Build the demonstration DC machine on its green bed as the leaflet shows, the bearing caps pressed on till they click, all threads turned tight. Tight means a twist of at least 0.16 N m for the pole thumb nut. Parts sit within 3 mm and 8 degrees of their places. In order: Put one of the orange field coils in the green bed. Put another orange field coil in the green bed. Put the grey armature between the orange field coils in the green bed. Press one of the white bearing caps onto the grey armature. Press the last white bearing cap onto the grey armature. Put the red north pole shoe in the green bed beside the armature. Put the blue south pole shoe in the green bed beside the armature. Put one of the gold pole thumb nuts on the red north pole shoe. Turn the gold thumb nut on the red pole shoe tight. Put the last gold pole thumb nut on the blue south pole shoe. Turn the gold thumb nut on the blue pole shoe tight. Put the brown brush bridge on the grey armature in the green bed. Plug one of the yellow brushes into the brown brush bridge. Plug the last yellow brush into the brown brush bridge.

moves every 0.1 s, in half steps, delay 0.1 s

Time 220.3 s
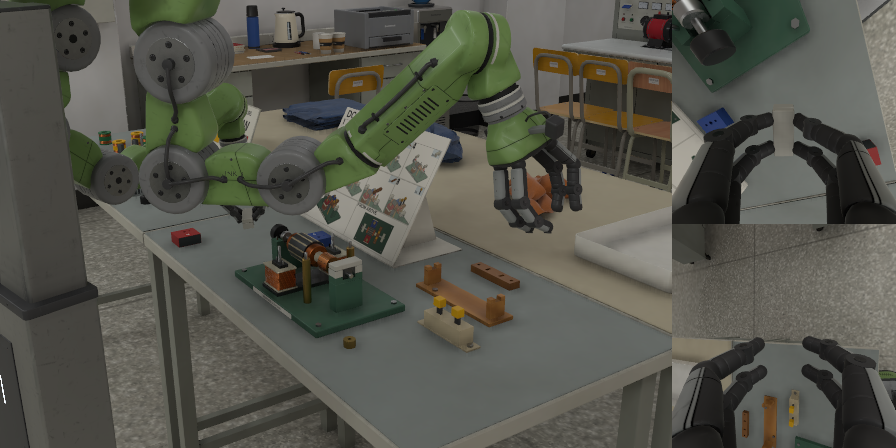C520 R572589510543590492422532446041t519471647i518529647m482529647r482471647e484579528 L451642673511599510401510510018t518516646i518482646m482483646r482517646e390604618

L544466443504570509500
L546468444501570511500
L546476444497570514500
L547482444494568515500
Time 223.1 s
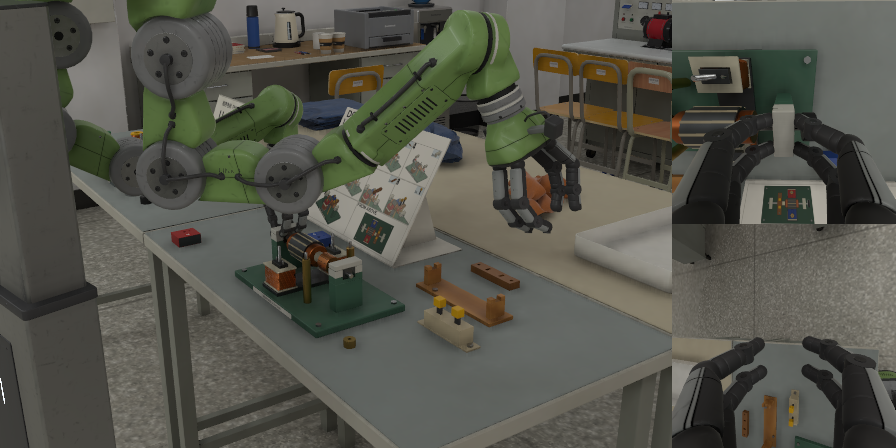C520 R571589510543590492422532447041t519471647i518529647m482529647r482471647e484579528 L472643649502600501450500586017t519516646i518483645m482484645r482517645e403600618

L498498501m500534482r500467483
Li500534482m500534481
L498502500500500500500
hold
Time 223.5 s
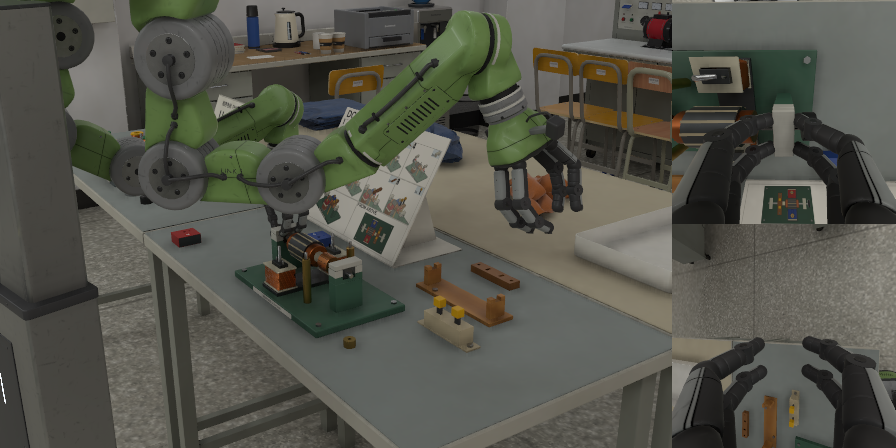C520 R572589510543590492422532446041t519471647i518529647m482529647r482471647e484579528 L472643649501600501450500587017t519516646i518482645m482484646r482517645e403599618

hold
L498500500t500482492i500525489m500525488r500475489
Lt500495498i500508498m500508498r500492498
L496498499t500501500i500499500m500499500r500501500
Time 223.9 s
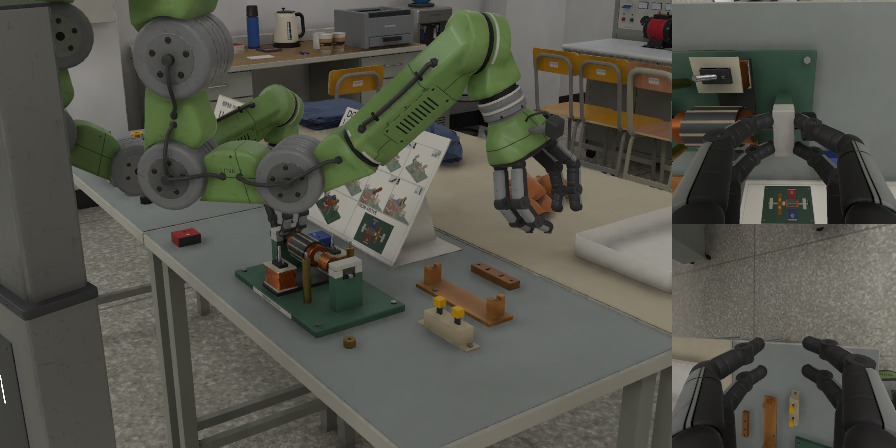C520 R572589510543590492422532446041t519471647i518529647m482529647r482471647e484579528 L472642649501600501450500587018t519516646i518482646m482484646r482518646e403599618

Lt500501500i500499500m500499500r500501500
Lt500501500i500498500m500498500r500501500
Lt500502500i500498500m500498500r500501500
L498500500t500503500i500497500m500497500r500503500
hold
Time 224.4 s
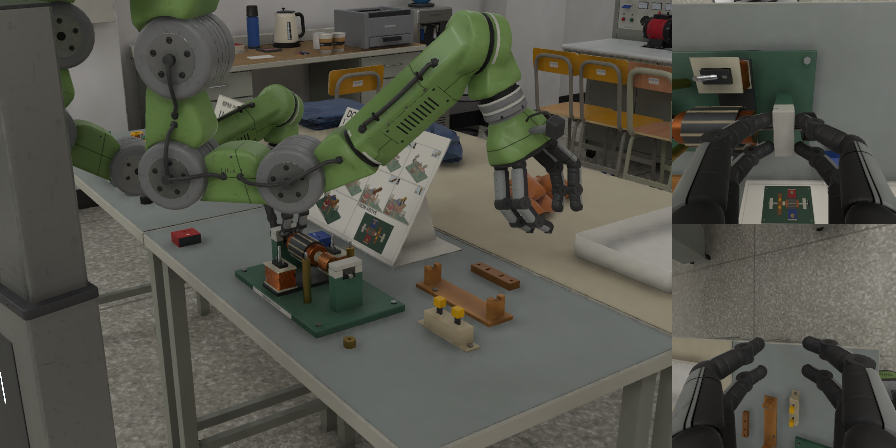C520 R572589510543590492422532446041t519471647i518529647m482529647r482471647e484579528 L472642649501600501450500587024t519519646i518479646m482481646r482520646e403599618

L498496501i500499500
L498480501t500509500i500494500m500493500r500507500
L495464503t500517500i500488500m500487500r500513500
L482460512500496500500t500519500i500482500m500482500r500518500
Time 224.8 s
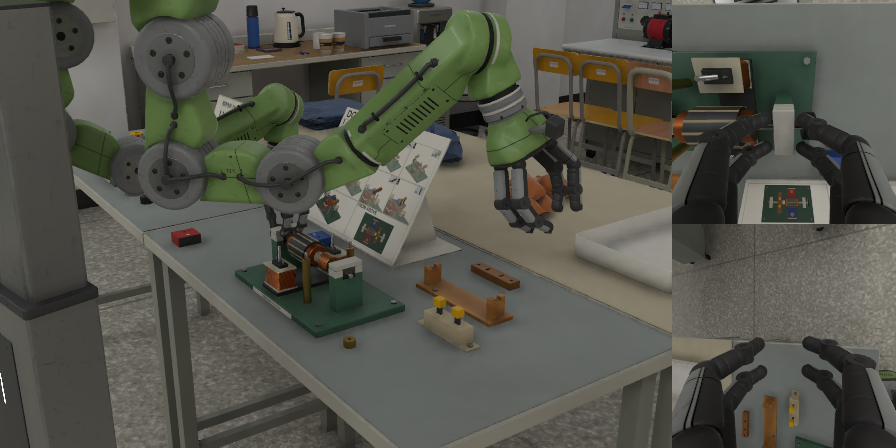C520 R572589510543590492422532446041t519471647i518529647m482529647r482471647e484579528 L472640649501600501450500587034t519525646i518475646m482476646r482525646e403597618

L464466526500488498500t500515500i500484500m500484500r500516500
L443480545504470493500t500508500m500489500r500510500e458496495
L427494558507452487500e439508486
L417504565510442484500
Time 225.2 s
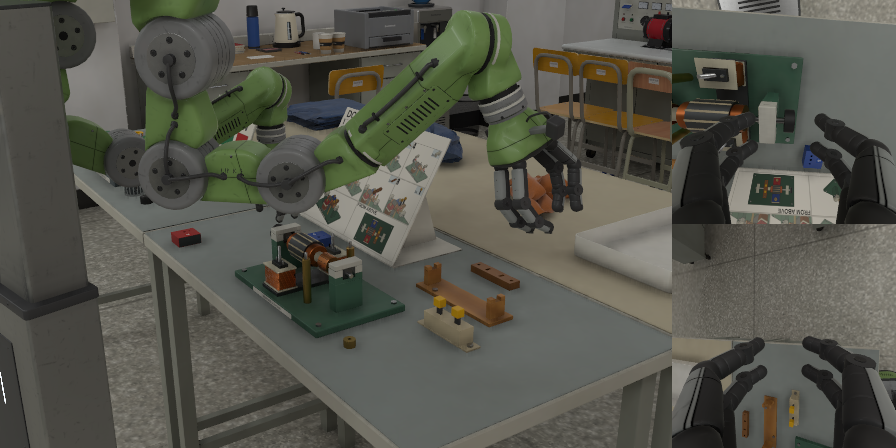C520 R572589510543590492422532446041t519471647i518529647m482529647r482471647e484578528 L463634656505600503436501577069t519543646i518458646m482459647r482542646e394596617

L417508567511440482500
L418512568508440486500
L418516568501442490500
L418520568496442491500
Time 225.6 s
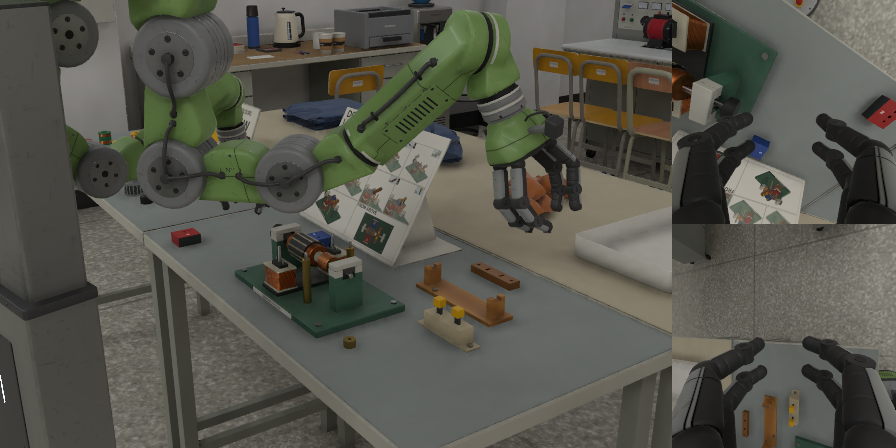C520 R571589510543590492422532447041t519471647i518529647m482529647r482471647e484578528 L445636671513598513409507542070t519543646i518457646m482458646r482543646e384600612

L420520568494440492500
L418522568486440497500
L421524566480442499500
L423528567475444502500
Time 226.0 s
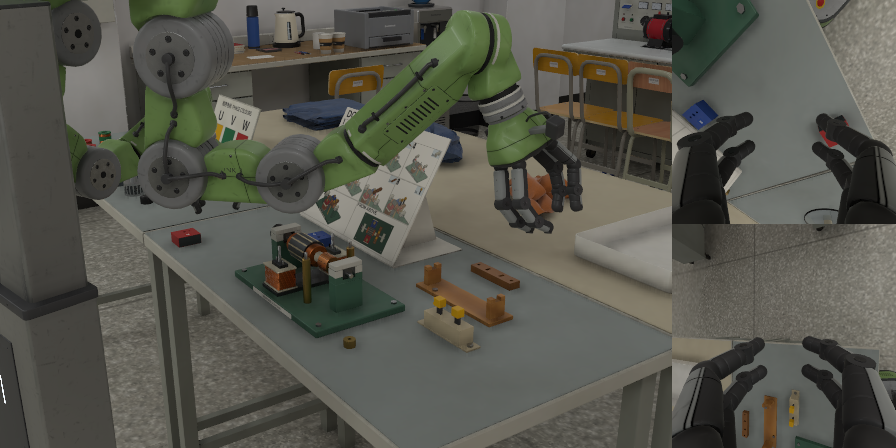C520 R572589510543590492422532446041t519471647i518529647m482529647r482471647e484578528 L428641685512599510401513497070t519543646i518457646m482457646r482543646e383599616

L425530565470446505500e516486574
L430532563467450506500
L438536554473456508500
L456534536484472506500
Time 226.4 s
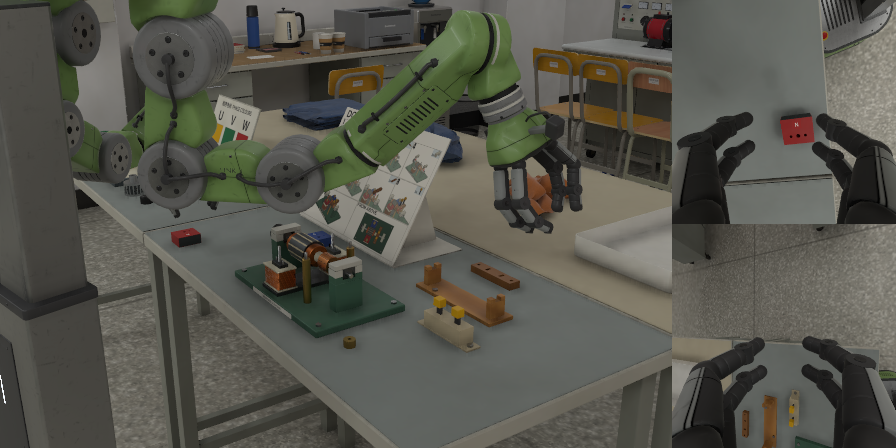C520 R572589510543590492422532446041t519471647i518529647m482529647r482471647e484578528 L412648699510599491410505457070t519543646i518457646m482457646r482543646e385595633

L475530516493488502500
L488516505500496502500
L496504499
hold
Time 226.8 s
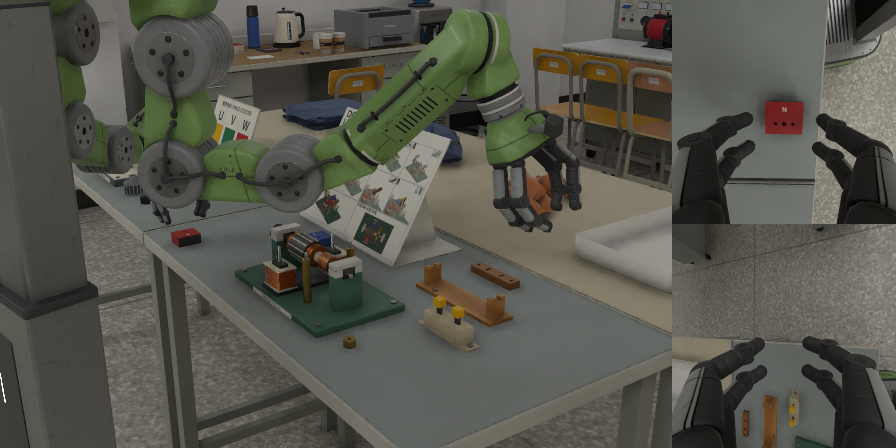C520 R571589511543590492422532446041t519471647i518529647m482529647r482471647e484578528 L407653702509599486415500448070t519543646i518457646m482457646r482543646e385596636

hold
L500514498
L503530497
L503538495
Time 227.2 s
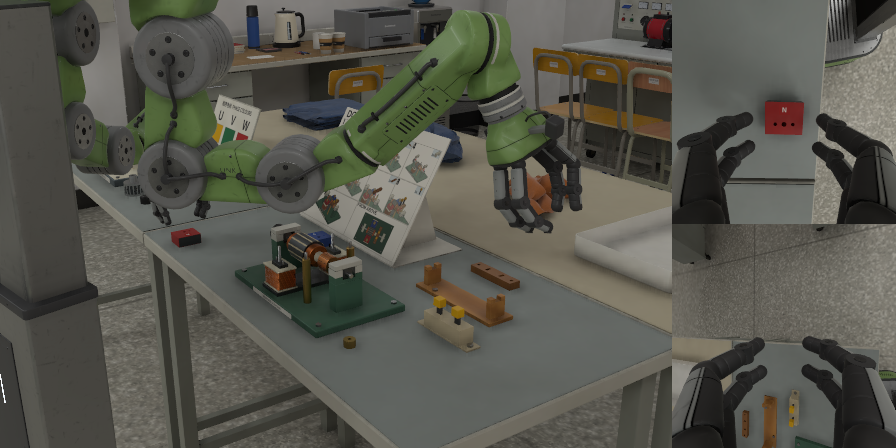C520 R571589510543590492422532446041t519471647i518529647m482529647r482471647e484578528 L408656702508599486415500448070t519543646i518457646m482457646r482543646e385597635

L502540492t500497500i500503500m500503500r500497500
L501536494t500491500i500509500m500509500r500491500
L501528496t500488500i500512500m500512500r500488500
L499516496t500488500i500512500m500512500r500488500
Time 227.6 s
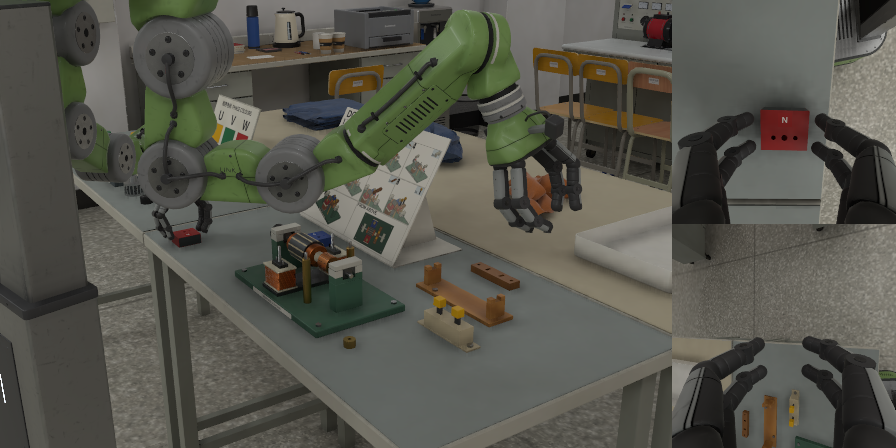C520 R571589510543590492422532446041t519471647i518529647m482529647r482471647e484578528 L409664701508599486414500448060t519538646i518462646m482462647r482538646e385600634

L499504498t500494499i500509499m500510499r500490499
Lt500485496i500523494m500523494r500477494
Lt500475492i500536487m500536486r500464487
Lt500475492i500537487m500537486r500464487
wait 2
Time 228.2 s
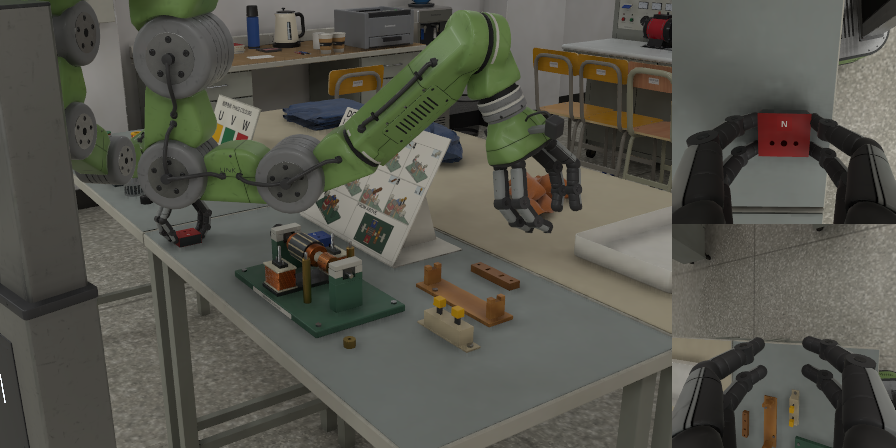C520 R571589510543590492422532446041t519471647i518529647m482529647r482471647e484578528 L409665701508599486415500448050t519533646i518467646m482467646r482533646e385600634

L505482497
L517462492500498500500
L541442484503488503500
L563432473502474507500
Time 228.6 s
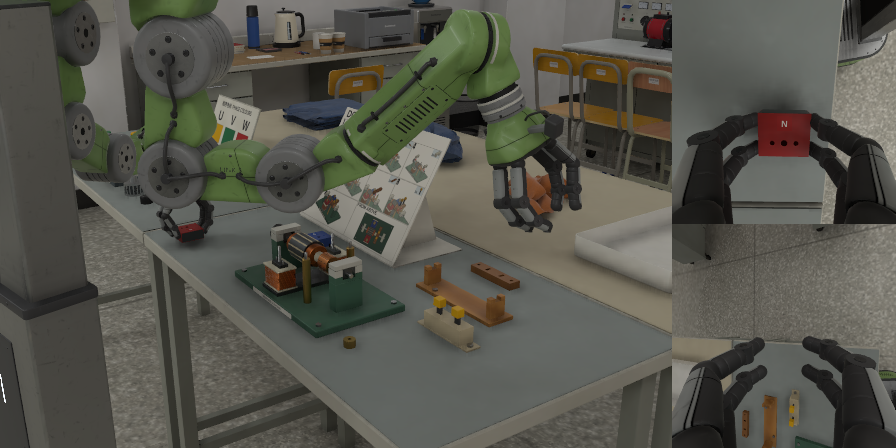C520 R571589511543590491422532446041t519471647i518529647m482529647r482471647e484578528 L413659699508599487417499445050t519533646i518467646m482467646r482533646e386598632

L576432460502462509500
L582436453504454509500
L582442447506450510500
L581446442504450507500e516476477
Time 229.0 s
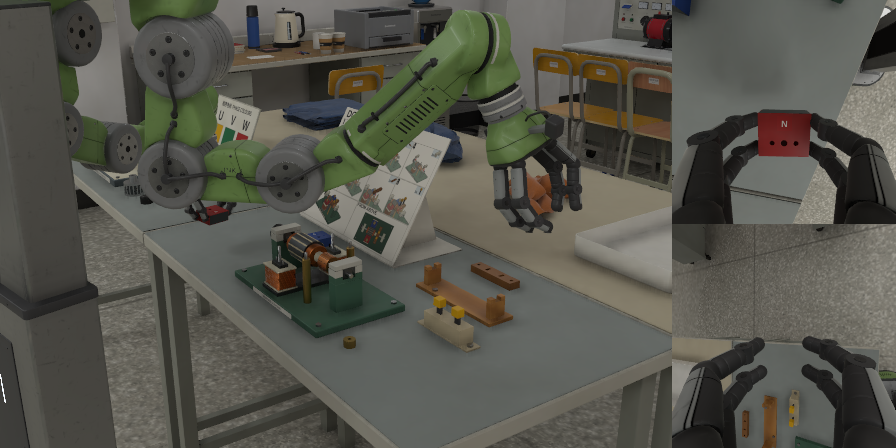C520 R572589510543590491422532446041t519471647i518529647m482529647r482471647e484578528 L431646689503600493439496421050t519533646i518467646m482467646r482533646e390591627

L579450436505450503500
L576454431506450501500e511486474
L571460423506450500500e509496473
L569464419507450498500e508502475
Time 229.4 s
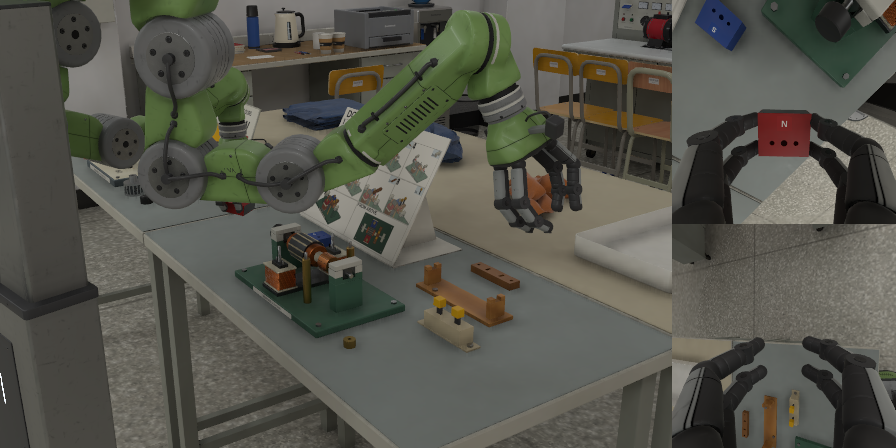C520 R572589510543590491422532446041t519471647i518529647m482529647r482471647e484579528 L448636675502600499473500404050t519533646i518467646m482467646r482533646e393589622

Re502498500 L564468411505448495500e505504474
Re500496500 L557474407504450493500e503506474
L552480404502450492500e496500474
L544486400501450490500
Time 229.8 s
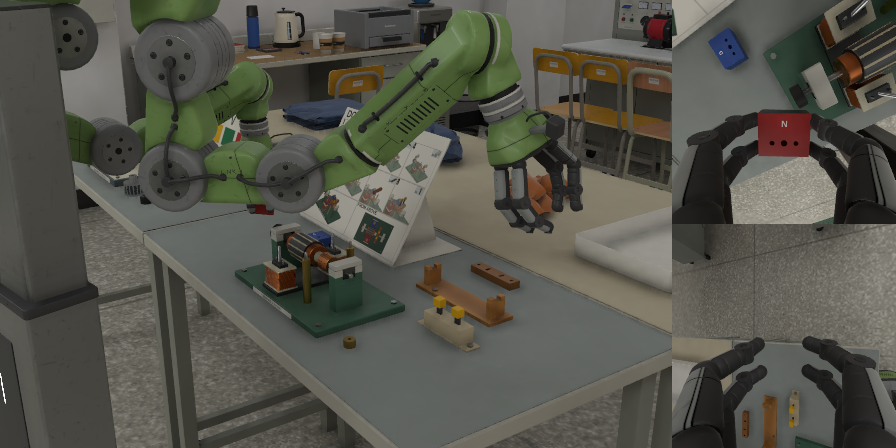C520 R572589510543590492422532446041t519471647i518529647m482529647r482471647e484578528 L462631655505600505511504401050t519533646i518467646m482467646r482533646e393589615

L537494396499450487500
L531502394499452487500
L524510399497458489500
L515516411496468491500
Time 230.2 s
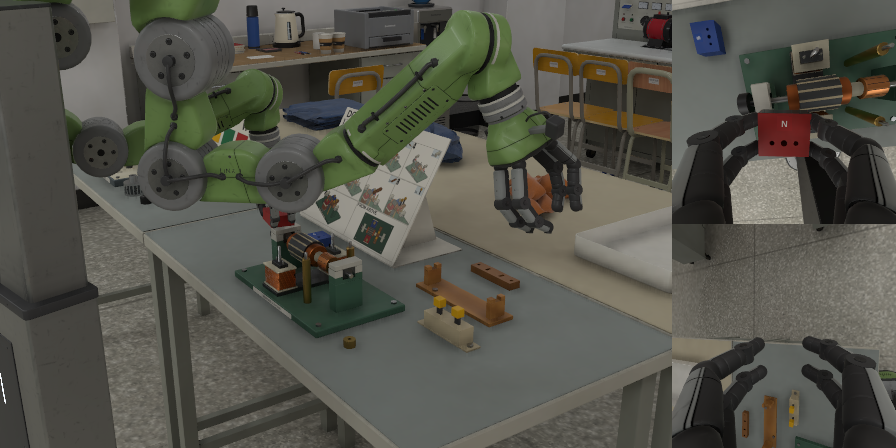C520 R572589510543590492422532446041t519471647i518529647m482529647r482471647e484578528 L470632632511599508545502411050t519533646i518467646m482467646r482533646e390588610

L506522437498482493500
L501524463
L500514485499498498500
L499502496
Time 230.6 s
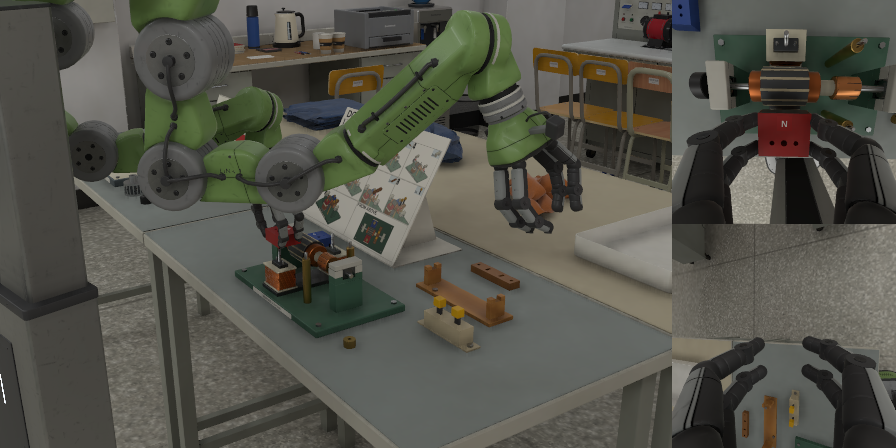C520 R572589510543590492422532446041t519471647i518529647m482529647r482471647e484578528 L471637623513599508552500415050t519533646i518467646m482467646r482533646e388589609

Le508520500
Le508518500
hold
L496496501
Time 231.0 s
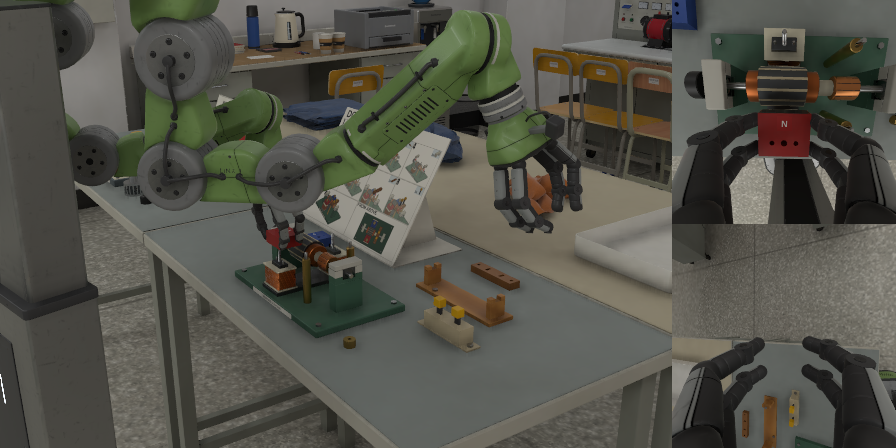C520 R572589510543590492422532446041t519471647i518529647m482529647r482471647e484578528 L471637623513599508552500415050t519533646i518467646m482467646r482533646e388592609

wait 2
L496496501
L496498501
L496500501
L496500501
L496502501
